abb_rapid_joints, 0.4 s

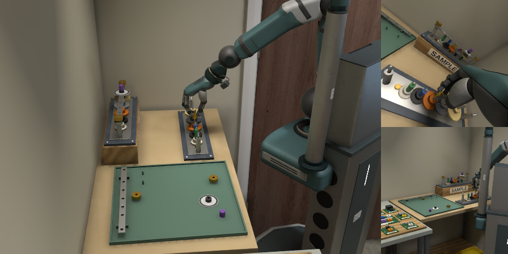R joints -41 -6 134 15 0, 364 284 894, 0 0 -100, 76 65 0, 6, tips 15 36 124, 24 58 125, 7 58 125. Torso joints 470. Base. Camera -689 1231 1641, 65 -57 -49, -66 -75 0
MoveAbsJ [-40.9,-5.9,134.5,14.6,0.0], vmax, fine, tool0;
g_MoveTo 6.4;
Set_thumb [15.1,36.2,124.5];
Set_index [23.9,57.7,125.4];
Set_middle [6.6,57.5,125.4];
Set_torso [470.1];
Set_base [0.0,0.0,0.0];

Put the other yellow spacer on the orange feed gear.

MoveAbsJ [-40.8,-4.9,135.3,12.8,-0.1], vmax, fine, tool0;
g_MoveTo 0.0;
Set_thumb [16.0,41.0,122.9];
Set_index [23.4,56.1,124.6];
Set_middle [6.4,54.7,124.1];
